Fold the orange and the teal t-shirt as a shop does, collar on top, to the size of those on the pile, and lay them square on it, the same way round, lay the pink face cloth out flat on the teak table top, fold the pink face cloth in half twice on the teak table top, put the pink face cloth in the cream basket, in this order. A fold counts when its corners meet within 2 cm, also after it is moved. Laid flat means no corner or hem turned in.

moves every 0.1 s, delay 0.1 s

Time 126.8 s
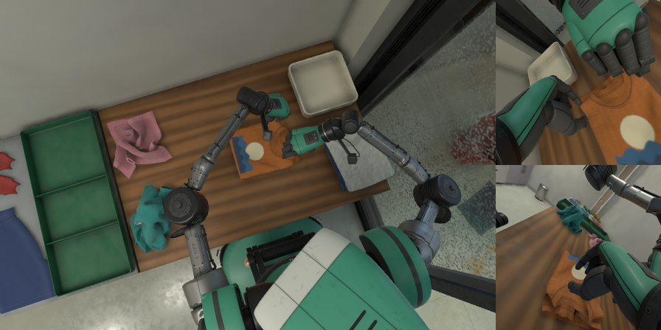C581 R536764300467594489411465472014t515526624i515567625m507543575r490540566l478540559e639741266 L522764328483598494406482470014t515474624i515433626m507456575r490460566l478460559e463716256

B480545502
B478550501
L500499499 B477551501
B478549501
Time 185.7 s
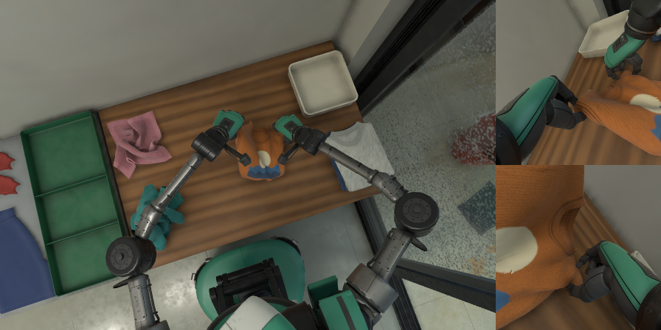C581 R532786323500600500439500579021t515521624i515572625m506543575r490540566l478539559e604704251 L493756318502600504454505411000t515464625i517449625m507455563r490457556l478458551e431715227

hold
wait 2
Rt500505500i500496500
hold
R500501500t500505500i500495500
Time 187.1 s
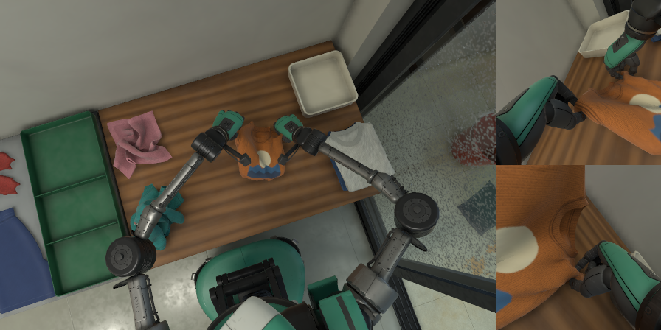C581 R532786323500600500439499579004t515533624i516561626m506543575r490540566l478539559e604704251 L493755318502600504454505411000t515464625i517449625m507455563r490457556l478458551e431715227

Rt500505500i501493500
Rt500505500i501493500
Rt500506500i501492499
Rt500507499i501491497
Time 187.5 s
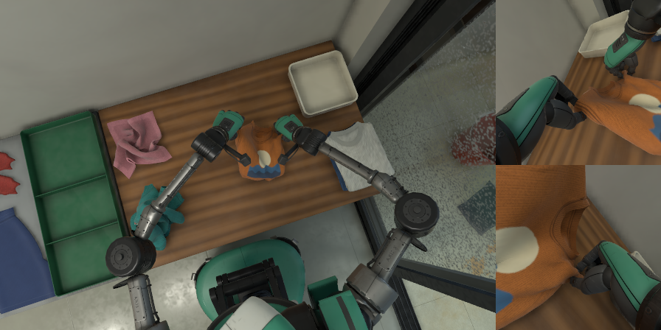C581 R532786323500600500439499579000t515536625i516556627m506543575r490540566l478539559e604704251 L493755318502600504454505411000t515464625i517449625m507455563r490457556l478458551e431715227

Rt500506499i501495499
Rt501510497i502489497m500500499r500500499
Rt501516494i503482494m500500497r500500497l501500497
Rt502521492i504477491
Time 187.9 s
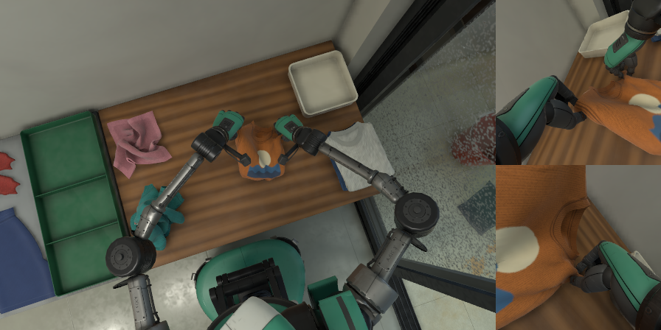C581 R533786323500600500439500579000t515537625i516555626m506543574r490540566l478539559e604704251 L493755318502600505454505411000t515464625i517449625m507455563r490457556l478458551e431715227

Rm500500497r500500497
Rm500500497r500500497l501501498
Rt502522492m500500497r500500497l501501498
Rm500500497r500500497l500500498
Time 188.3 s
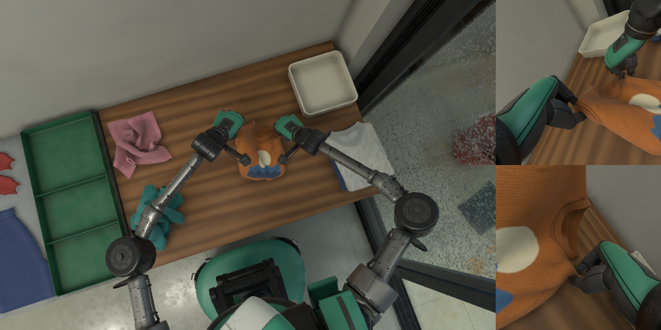C581 R532786323500600500439500579000t515536625i516553626m506544570r490540562l479540556e604704251 L493755318502600504454505411000t515464625i517449625m507455563r490457556l478458551e431715227

Rm500500497r500500497l500500498
Rm500500497l500500498
Rm500500497r500501497l500501498
Rm500500497l500501498
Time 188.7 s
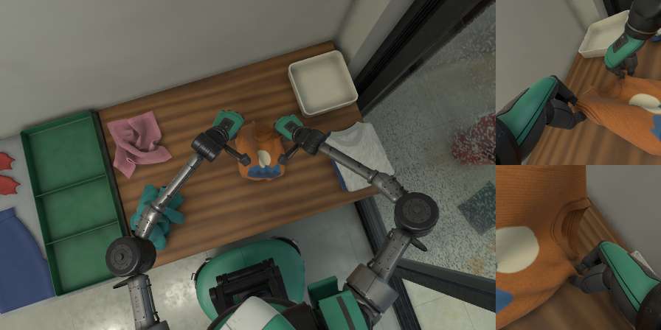C581 R532786323500600500439500579000t515536625i516553626m506544566r490540559l479540553e604704251 L493755318502600504454505411000t515464625i517449625m507455563r490457556l478458551e431715227

hold
Rm500501498r499501499l500501499
hold
Rm500501499r499502499
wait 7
R500495499 L499498499
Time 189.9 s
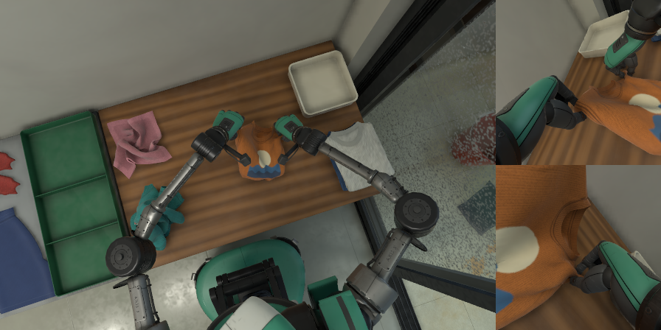C581 R532786323500600500439500579000t515536625i516553626m506545563r490543556l478542551e604704251 L493755318502600504454505411000t515464625i517449625m507455563r490457556l478458551e431715227

R501487500500499500500 L498496497
R500479501500498500500 L496494496501499499500
R500473501e504489496 L496493495
R500469500500498500500 L495492494501499500500
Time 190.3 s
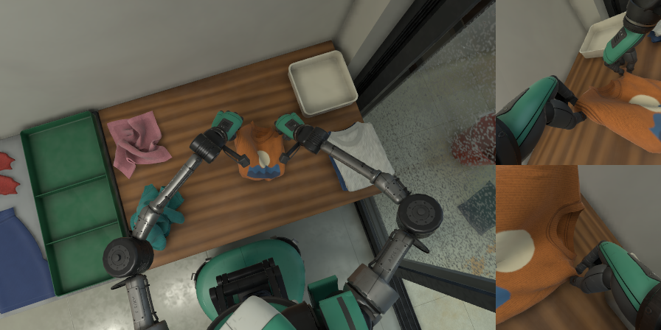C581 R533781323500600500437500578000t515536625i516552626m506545563r490543556l478542551e605703250 L492754317503600505455506411000t515464625i517449625m507455563r490457556l478458551e429715226

R501466501500498500500 L494491494500499500500
R501465502501497501500 L494490493500498500500
R501463503502496502500 L494490493501498499500
R501463503502495502500 L495491493
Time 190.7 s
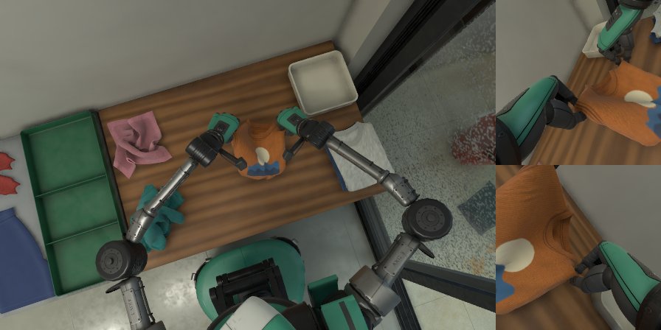C581 R533767324499600501435498576000t515536626i516552626m506545563r490543556l478542551e607699248 L490750315503600506457507410000t515464625i517449625m507455563r490457556l478458551e425714225

R501463504502495503500 L494492494
R500465504502496503500 L495492494500499500500
R501469505502497502500 L495492495
R500473504502497501500e501493499 L496493496501499500500
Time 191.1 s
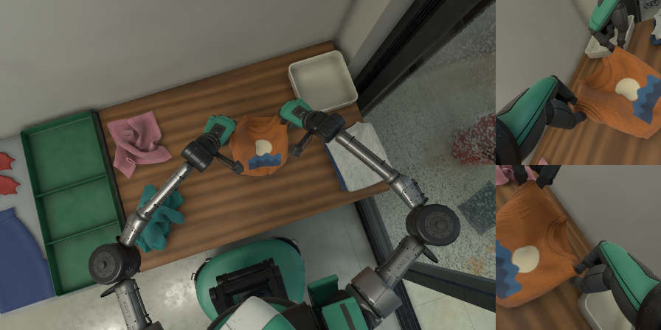C581 R533753325495600504430494572000t515536626i516552626m506545563r490543556l478542551e610698245 L488747313503600507458508409000t515464625i517449625m507455563r490457556l478458551e422713223

R500479503501497501500e500493499 L497495497
R499487502501498501500 L498497498
hold
hold
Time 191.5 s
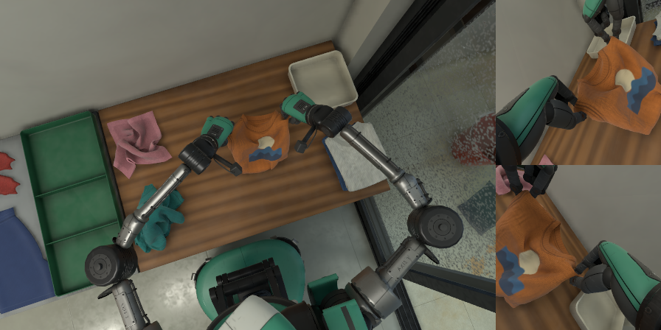C581 R533746327494600506428491569000t515536626i516552626m506545563r490543556l478542551e610696245 L487745312503600508459509409000t515464625i517449625m507455563r490457556l478458551e420713222

hold
hold
hold
hold
hold
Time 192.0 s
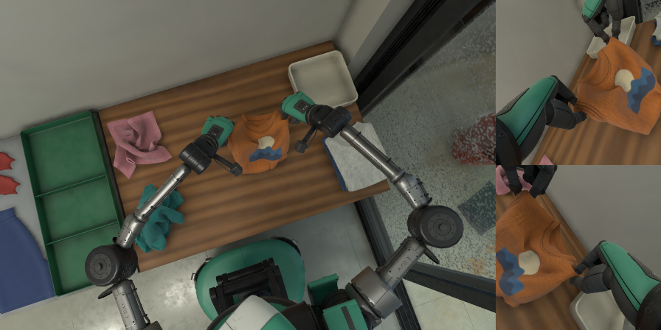C581 R533746327494600506428491569000t515536626i516552626m506545563r490543556l478542551e610696245 L487745312503600508459509409000t515464625i517449625m507455563r490457556l478458551e420713222

hold
hold
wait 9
R498492501501500501500 L496492500501499499500
R496483503502500502500 L492484501502498499500
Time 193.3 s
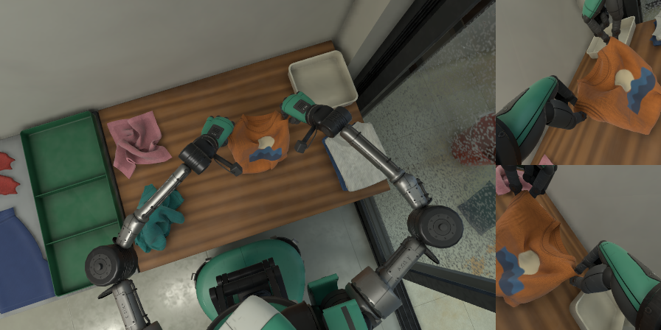C581 R533746327494600506428491569000t515536626i516552626m506545563r490543556l478542551e610696245 L487745312503600508459509409000t515464625i517449625m507455563r490457556l478458551e420713222

R494476504502500503500 L489476503503498499500
R493473505503500503500 L488474504504498499500
R491470506503500503500 L486470505505498498500e492488496
R490467508504500504500 L485467506505498498500e492487495
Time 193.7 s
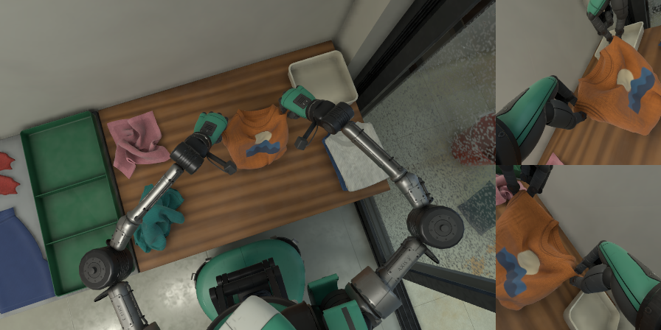C581 R531736329490599510429486569000t515536626i516552626m506545563r490543556l478542551e609694245 L482736313505599513462514409000t515464625i517449625m507455563r490457556l478458551e418711221

R489464509504500504500 L484465507505497498500e493488495
R489463510504500504500 L483464508506497498500e495488497
R489461511504500505500 L483461509506497498500e495487496
R488460513505500505500 L482459511506497498500
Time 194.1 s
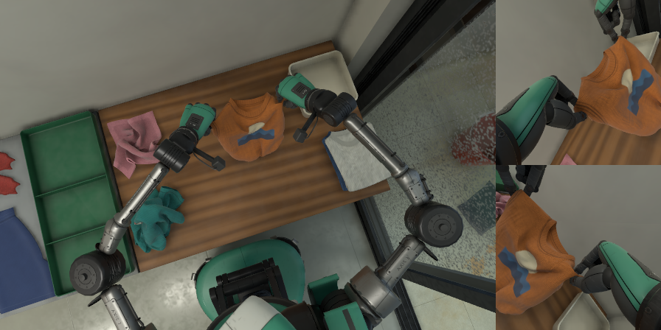C581 R526722333485598515430479568000t515536626i516552626m506545563r490543556l478542551e607691247 L476722316507598521466522409000t515464625i517449625m507455563r490457556l478458551e415706220

R488459514505500505500 L482459512506497497500
R488459515506500505500e487489506 L483459513507496497500
R488460515506501506500e486487506 L483460514508496497500
R488461516507501507500 L484460514509496498500
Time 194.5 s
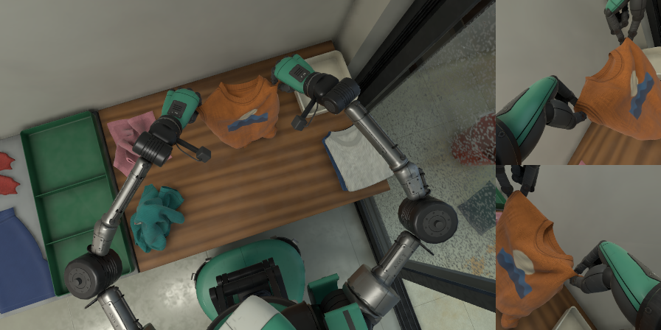C581 R521705339478595522432469566000t515536625i516552626m506545563r490543556l478542551e602687250 L469705322510595530471531410000t515464625i517449625m507455563r490457556l478458551e415700219

R489462516507501507500 L485462515510495498500
R489463517507502507500 L486462516510494498500
R489465518507502507500 L485466516510494498500
R490468518508502507500 L486467516510494498500e506488502
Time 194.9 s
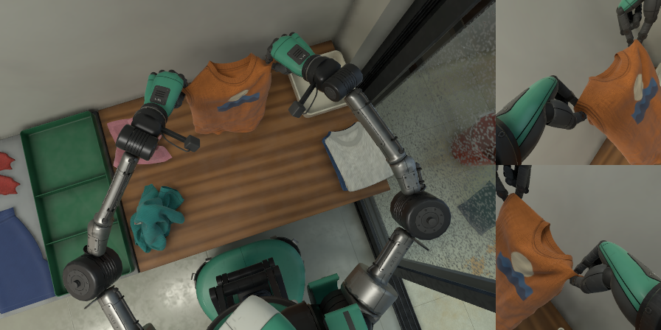C581 R516690346470590531436457564000t515536625i516552626m506545563r490543556l478542551e596683252 L463690328510590542478543413000t515464625i517449625m507455563r490457556l478458551e416696220

R491471517507502507500 L487470516510495498500e505488500
R491473516507502507500 L489471516509495498500e508488502
R492476515506501506500 L490475515508495499500
R493479514505501505500 L492479513507496499500
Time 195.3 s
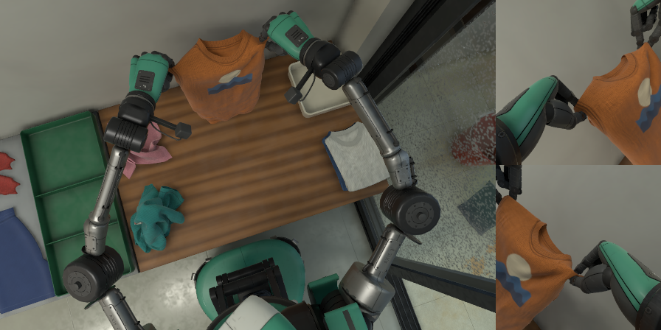C581 R512678353462584540442445561000t515536625i516552626m506545563r490543556l478542551e590682255 L458678335509584554486555417000t515464625i517449625m507455563r490457556l478458551e419691220

R494481513505501504500 L493481512507497499500
R495485510504501503500 L493484510506497499500
R497491506 L496490506
R499496502501500501500e498495498
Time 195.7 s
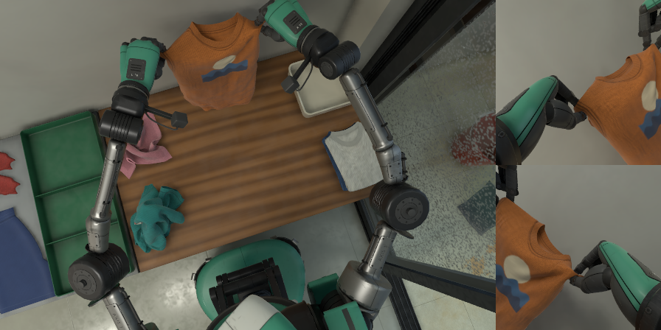C581 R510671358459579545446439558000t515536625i517552626m506545563r490543556l478542551e584681257 L455671340508579561490561422000t515464625i517449625m507455563r490457556l478458551e423688222

Re501497498
hold
hold
hold
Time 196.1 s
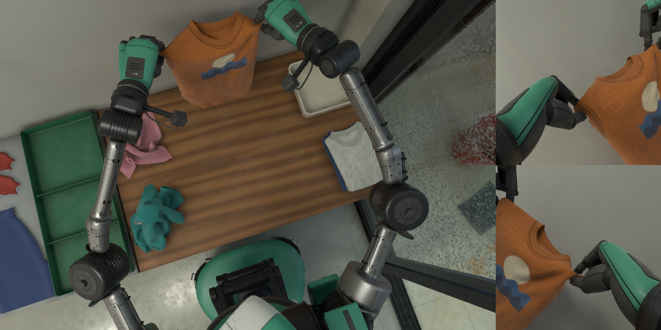C581 R510671358458579545446438557000t515536625i517552626m506545563r490543556l478542551e583680257 L455670341508579561490562422000t515464625i517449625m507455563r490457556l478458551e423688222

hold
hold
hold
hold
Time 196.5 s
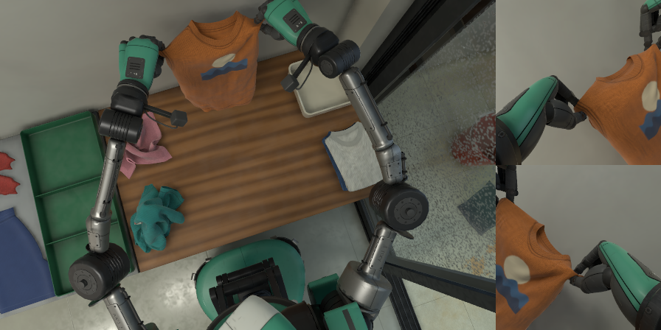C581 R510671358458579545446439558000t515536625i517552626m506545563r490543556l478542551e583680257 L455671341508579561490562422000t515464625i517449625m507455563r490457556l478458551e423688222

hold
hold
hold
hold
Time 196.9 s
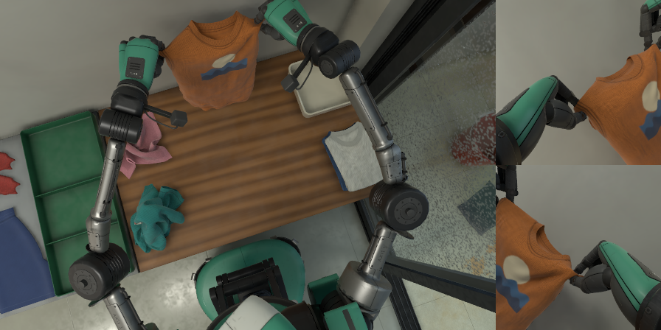C581 R510671358458579545446439558000t515536625i517552626m506545563r490543556l478542551e583680257 L455671341508579561490562422000t515464625i517449625m507455563r490457556l478458551e423688222

hold
hold
hold
hold
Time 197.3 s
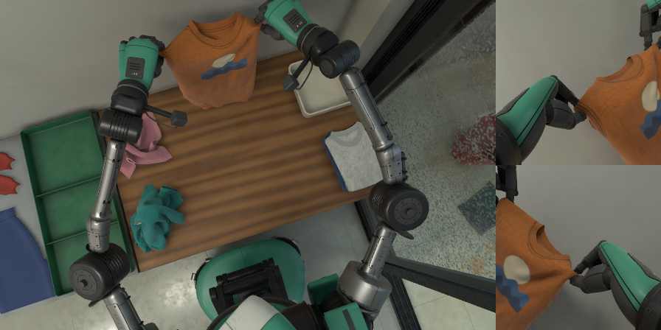C581 R510671358458579545446438558000t515536625i517552626m506545563r490543556l478542551e583680257 L455671341508579561490562422000t515464625i517449625m507455563r490457556l478458551e423688222

hold
hold
hold
hold
hold
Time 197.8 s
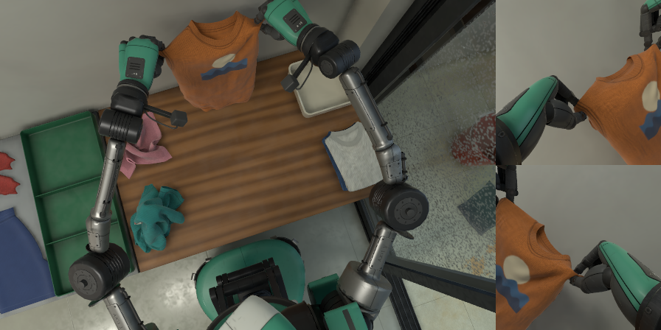C581 R510671358458579545446439558000t515536625i517552626m506545563r490543556l478542551e583680257 L455671341508579561490562422000t515464625i517449625m507455563r490457556l478458551e423688222

hold
hold
hold
R499504504 L499504503
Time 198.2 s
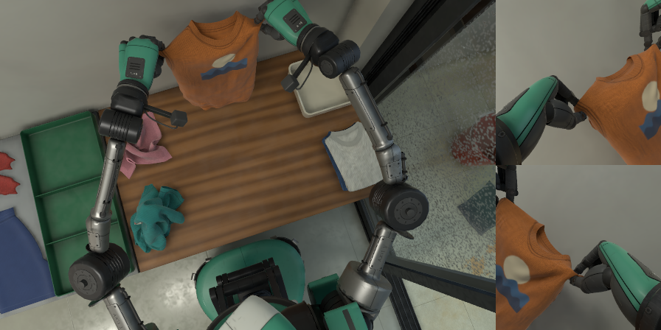C581 R510671358458579545446439558000t515536625i517552626m506545563r490543556l478542551e583680257 L455671341508579561490562422000t515464625i517449625m507455563r490457556l478458551e423688222

R497509508 L498509508
R496514510 L497513511499500500500
R496514510499500500500 L496514511
R497514510499500499500 L496514510
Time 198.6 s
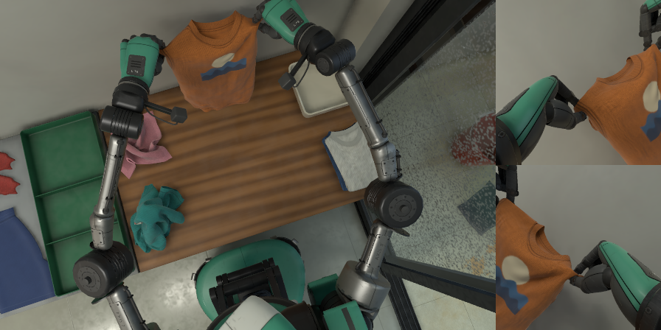C581 R509675361458579545446439558000t515536625i517552626m506545563r490543556l478542551e581682258 L454675344508579560490561421000t515464625i517449625m507455563r490457556l478458551e425689223

R497514509 L497515509499500500500
R498517508 L497516508
R498518507499501499500 L498517507
R498519505 L499518505499500500500
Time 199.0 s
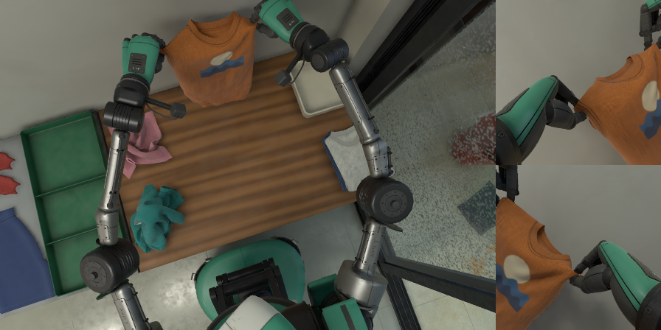C581 R507681365459580544445440558000t515536625i517552626m506545563r490543556l478542551e578685260 L453681347508580559490560421000t515464625i517449625m507455563r490457556l478458551e427691224

R498518503 L499519503
R500520501499500499500 L499520501499500500500
R501521498 L501521498498500500500
R502522494499500499500e514504497 L502522494
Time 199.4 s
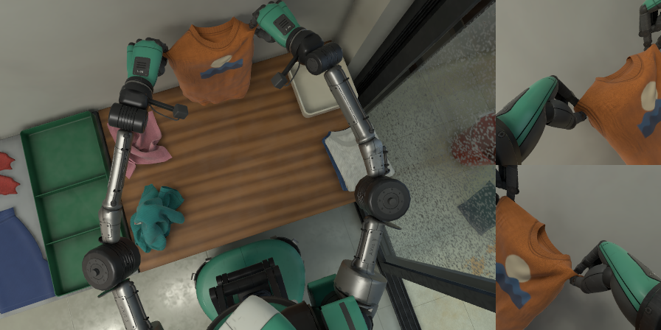C581 R507689366461581543445442560000t515536625i517552626m506545563r490543556l478542551e578688261 L452689349508581558490559420000t515464625i517449625m507455563r490457556l478458551e427695225

R503523491499500499500 L503523491498500500500
R504522488498499499500 L504524488498500500500
R504523487498499499500 L504524486498501501500e482511492
R505524485498499498500 L505525485497502501500
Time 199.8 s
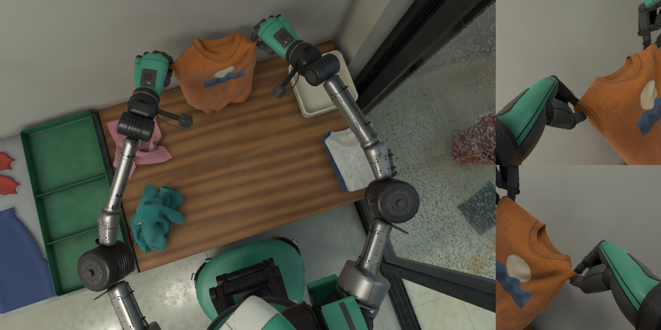C581 R508699363461583541444444560000t515536625i517552626m506545563r490543556l478542551e584690260 L454699345507582556490557418000t515464625i517449625m507455563r490457556l478458551e421701223

R506526483498498498500 L505525483497502500500
R507525480498498498500e522502490 L507526480497503500500
R508527477498498498500 L507527476497503500500
R508526473499498498500 L509528473497504501500
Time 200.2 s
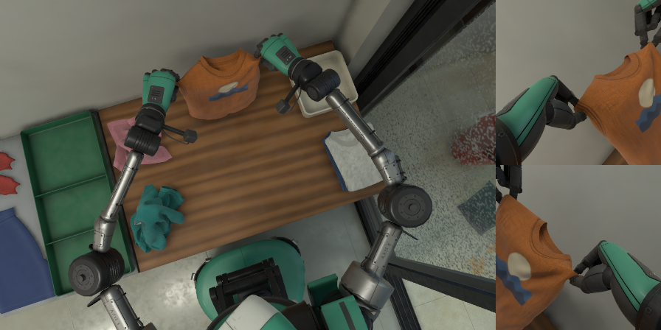C581 R511710356463585539441447561000t515536625i517552626m506545563r490543556l478542551e592692257 L456709338508584553487554417000t515464625i517449625m507455563r490457556l478458551e414706219

R509528471498497498500 L509528471497504501500
R510528469498497498500 L510528469497504500500
R511528467498497498500 L511528467497503500500e482513482
R511528465498498498500 L511529465497503500500e483512482
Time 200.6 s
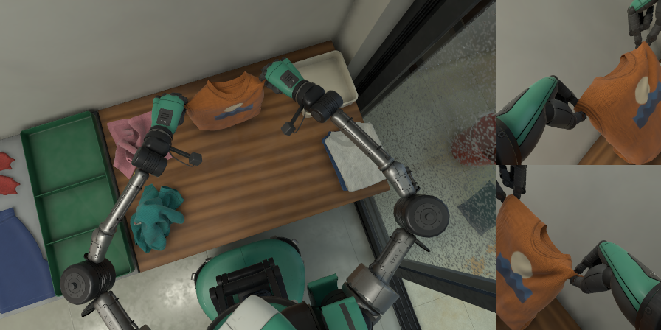C581 R514721344464586536438449560000t515536625i517552626m506545563r490543556l478542551e602694251 L459721326510586550482551416000t515464625i517449625m507455563r490457556l478458551e406712213

R511527464498498498500 L512528464497504501500e484511482
R511528464497497498500 L511529464497504501500e486513482
R511526467 L511527467497503500500e488511483
R507517478498498499500 L507517478497502500500e493507489
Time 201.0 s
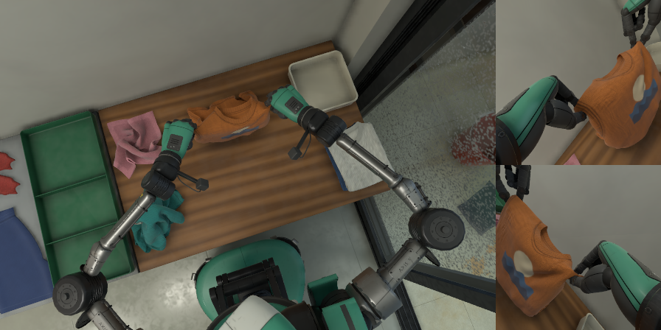C581 R519733330465588532435452559000t515536625i517552626m506545563r490543556l478542551e612698244 L464732312511588547478548415000t515464625i517449625m507455563r490457556l478458551e400718205

L503507491e497502496
R499500499
hold
hold
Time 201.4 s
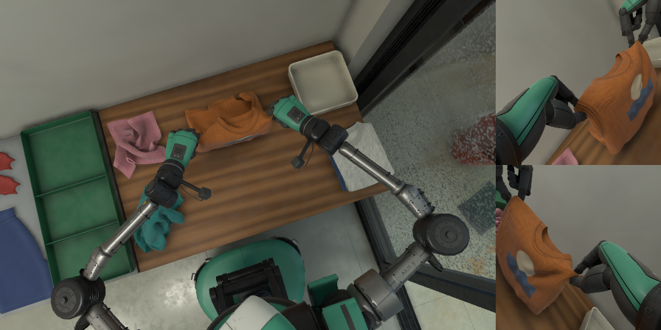C581 R520736326465589531434454559000t515536625i517552626m506545563r490543556l478542551e615699240 L465736308512589545477546414000t515464625i517449625m507455563r490457556l478458551e398719203

hold
hold
R500499499 L500499499
hold
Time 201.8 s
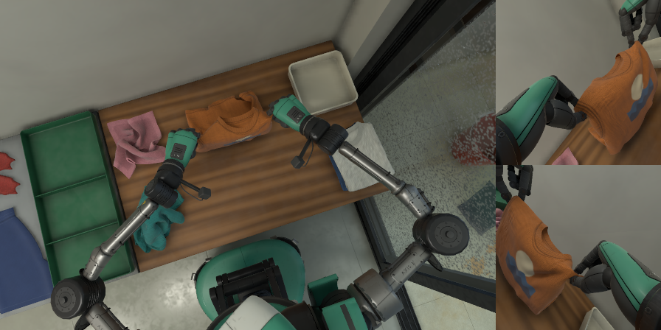C581 R520736326465589531434454559000t515536625i517552626m506545563r490543556l478542551e615699241 L465736308512589545477546414000t515464625i517449625m507455563r490457556l478458551e398719203

hold
R501499500
hold
hold
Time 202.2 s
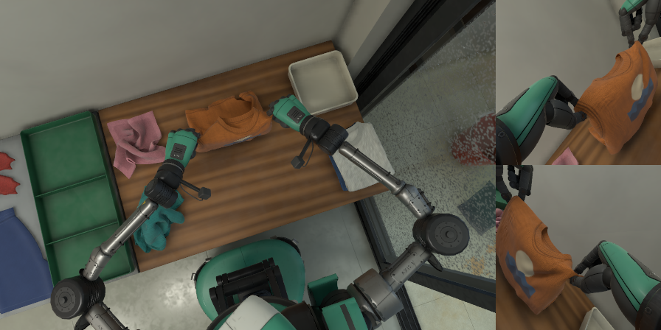C581 R520736326465589531434454559000t515536625i517552626m506545563r490543556l478542551e615699240 L465736308512589545477546414000t515464625i517449625m507455563r490457556l478458551e398719203

hold
R504510486500499499500 L505510486499501500500
R508521473499498498500 L509520473498503500500
R511527465498498498500 L511527465498504501500
R511525466498498498500 L511525466498504501500
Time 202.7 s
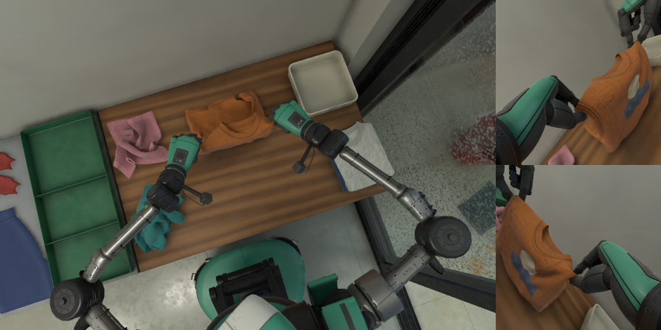C581 R522740321466589530432455558000t515536625i517552626m506545563r490543556l478542551e618701237 L467740303513589543476545414000t515464625i517449625m507455563r490457556l478458551e396721200

R510526468498497498500 L511526468497504501500
R510526469497496497500 L510526469496504501500
R510526469497496497500 L510526469496504501500e494505487
R510524468498497497500 L510525469496504501500
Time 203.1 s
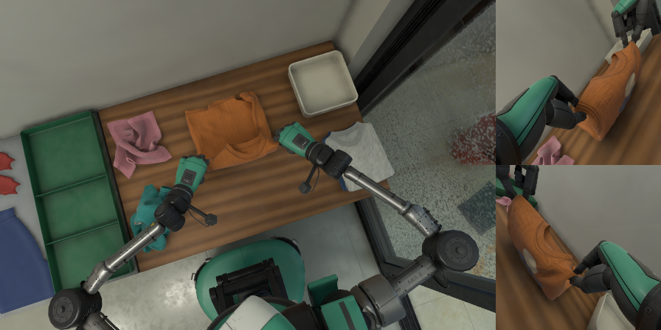C581 R526750308468591526429458557000t515536625i517552626m506545563r490543556l478542551e623706229 L471750290513591540470542414000t515464625i517449625m507455563r490457556l478458551e393726194

R509524469498497497500 L510524470497504501500
R509523470498497497500 L510523470497505501500
R509523471497497497500 L510522471497504501500
R509521472498497498500 L509521472496504501500
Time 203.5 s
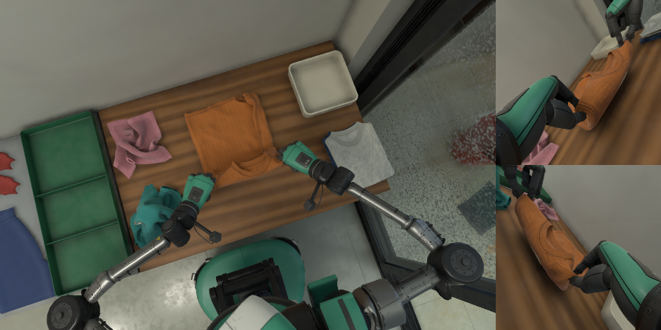C581 R530760296471593523425463555000t515536625i517552626m506545563r490543556l478542551e627709221 L475760278514593535465538414000t515464625i517449625m507455563r490457556l478458551e391728188

R508520473498497498500 L509519473496504501500
R508518474498497498500e504507481 L508518475497504502500
R507517476498497497500 L508517476497504501500
R507515477498497498500 L507516477497503501500
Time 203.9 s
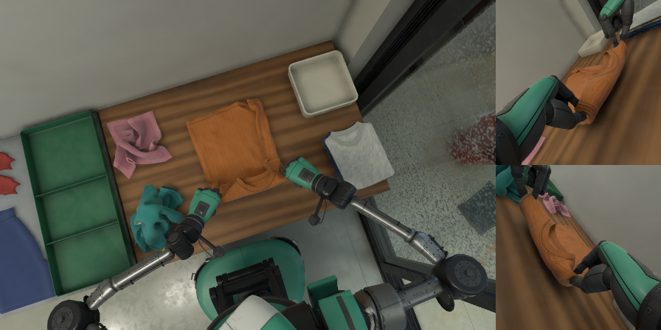C581 R533769285473594519422467553000t515536625i517552626m506545563r490543556l478542551e630711213 L479768267514594530460533415000t515464625i517449625m507455563r490457556l478458551e391731184

R507514478498498498500 L507514479497503501500
R507513480498498498500 L507513480498503501500e499502495
R506511482498498498500 L506511482498503501500
R505511483498498498500 L505510483
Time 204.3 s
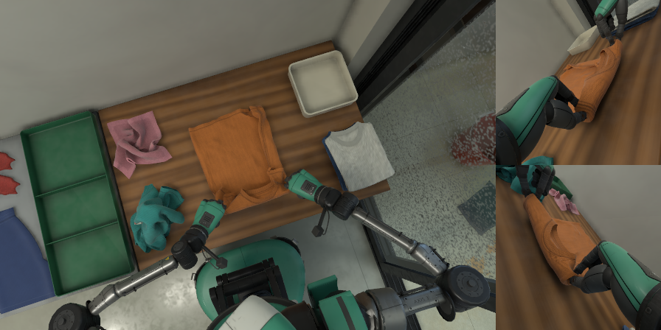C581 R536775276475595516419470551000t515536625i517552626m506545563r490543556l478542551e632712206 L482775258514596526455530416000t515464625i517449625m507455563r490457556l478458551e390733181

R505509484 L505509484498501501500
R504508485499498499500 L505508485
R504507487 L505507487499502500500
R504507488499498499500 L504507488499502500500
